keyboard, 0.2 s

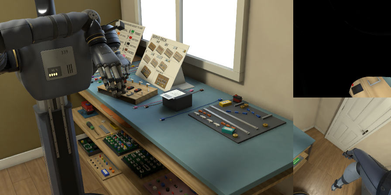R -126 375 980, 0 100 0, 53 0 -85, 96, tips 15 -12 123, 21 106 124, 4 106 125, -13 107 122, -28 104 102. L -174 648 1814, 0 100 0, -75 0 67, 16, tips 15 -31 124, 23 -61 126, 6 -62 125, -10 -43 56, -22 -42 51. Base. Camera 1544, -2 40 92, 100 5 0

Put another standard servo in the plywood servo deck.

L> f7 x15
